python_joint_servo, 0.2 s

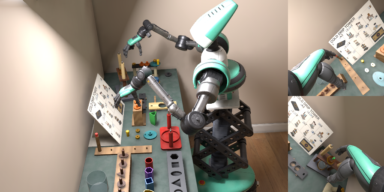R joints 74 43 -37 101 62 -89 14, 577 -183 326, 8 0 -100, 90 42 7, 86, tips 15 -4 124, 24 97 125, 6 97 125, -10 40 66, -21 39 60. L joints 35 68 4 117 68 -94 24, 471 371 308, 0 0 -100, -100 0 0, 96, tips 15 12 123, 21 -106 124, 4 -106 125, -12 -107 122, -28 -104 102. Torso joints 231. Base. Camera 44 1656 1226, 21 -81 -54, -98 -21 -8
right.servo_j([1.290, 0.748, -0.638, 1.757, 1.085, -1.548, 0.250])
right.gripper.move(0.086)
right.move_thumb(0.015, -0.004, 0.124)
right.move_index(0.024, 0.097, 0.125)
right.move_middle(0.006, 0.097, 0.125)
right.move_ring(-0.010, 0.040, 0.066)
right.move_little(-0.021, 0.039, 0.060)
left.servo_j([0.616, 1.192, 0.064, 2.044, 1.186, -1.640, 0.415])
left.gripper.move(0.096)
left.move_thumb(0.015, 0.012, 0.123)
left.move_index(0.021, -0.106, 0.124)
left.move_middle(0.004, -0.106, 0.125)
left.move_ring(-0.012, -0.107, 0.122)
left.move_little(-0.028, -0.104, 0.102)
torso.move(0.231)
base.move(0.000, 0.000, 0.000)

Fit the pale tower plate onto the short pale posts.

right.servo_j([1.209, 0.778, -0.615, 1.845, 1.178, -1.522, 0.155])
